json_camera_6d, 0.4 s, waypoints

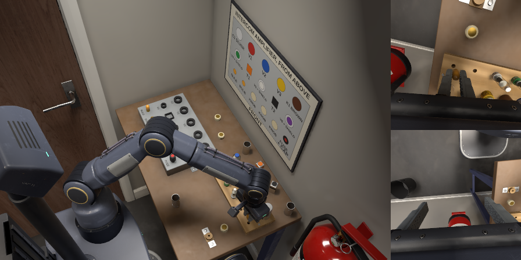R 89 433 928, 0 60 80, -41 -73 55, 110. L 180 287 1228, 0 60 80, -55 -67 51, 14. Camera 1224, 0 -60 -80
{"right": {"position": [0.089, 0.433, 0.928], "rotation": [-0.910, 0.334, -0.244, -0.414, -0.729, 0.545], "gripper": 0.110}, "left": {"position": [0.180, 0.287, 1.228], "rotation": [-0.838, 0.438, -0.325, -0.546, -0.668, 0.505], "gripper": 0.014}}

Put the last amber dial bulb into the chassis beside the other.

{"right": {"position": [0.089, 0.433, 0.928], "rotation": [-0.911, 0.334, -0.244, -0.413, -0.729, 0.546], "gripper": 0.110}, "left": {"position": [0.141, 0.221, 1.219], "rotation": [-0.507, 0.691, -0.515, -0.862, -0.405, 0.305], "gripper": 0.008}}
